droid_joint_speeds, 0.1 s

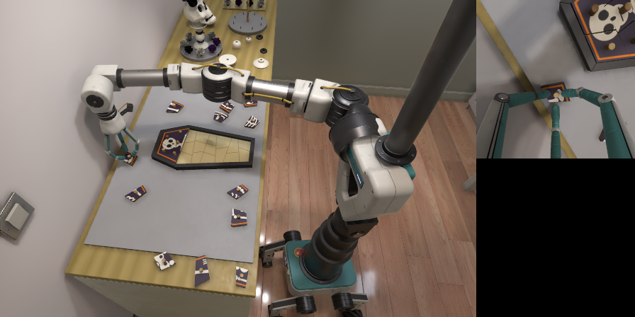R joints 96 25 -87 25 -93 92 69, 770 -303 48, 1 0 -100, -36 93 0, 26, tips 0 -19 199, 17 10 199, -17 10 200. Torso joints 289. Base. Camera 404 399 920, -4 -59 -80, -100 8 -1

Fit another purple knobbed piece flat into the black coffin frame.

[0.00, 0.00, 0.00, 0.00, 0.00, 0.00, 0.00, 0.86, 0.000, 0.000, 0.000, 0.000, 0.000, 0.000, 0.000, 0.000, 0.000, 0.000, 0.000, 0.000, 0.00]
